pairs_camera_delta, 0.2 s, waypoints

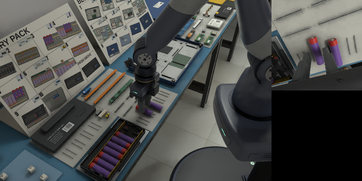R 31 53 909, 1 74 67, 55 -57 61, 28. Camera 687, -1 -74 -68

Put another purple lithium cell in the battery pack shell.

position x=+0 y=+8 z=+7
